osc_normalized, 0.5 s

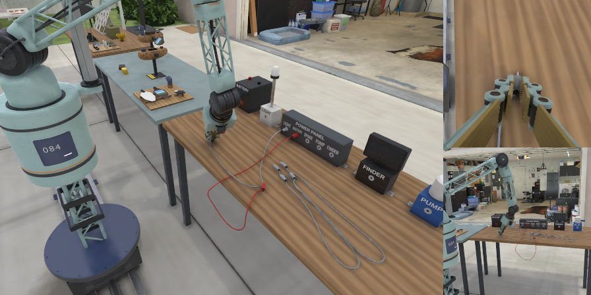R 279 613 35, -54 17 -82, 31 95 0, 11. Base. Camera 1209 24 742, -67 47 -57, 57 82 0

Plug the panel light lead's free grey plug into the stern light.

[0.012, 0.284, 0.244, -0.005, -0.001, -0.527, 1.00, 0.000, 0.000, 0.000]
